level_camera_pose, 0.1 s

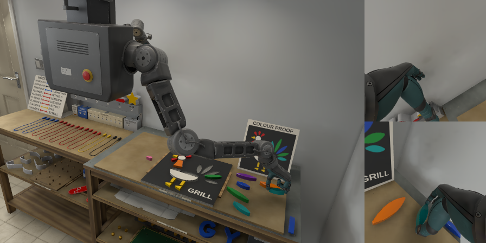R 473 670 893, 0 100 0, 98 0 -22, 40, tips 15 10 125, 15 86 126, 7 44 66, -10 41 58. L -185 256 1506, 0 100 0, -41 0 -91, 96, tips 15 12 123, 21 -106 124, 4 -106 125, -13 -107 122. Base. Camera 737, 3 38 92, 100 -7 0
R618668473500600500598500478040t500500500i500500500m500500500r500500500 L454564627500600500459500409096t500500500i500500500m500500500r500500500 B500500500

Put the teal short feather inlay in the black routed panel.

R600667479500600500597500474025t500514499i501486499m499500498r500501498
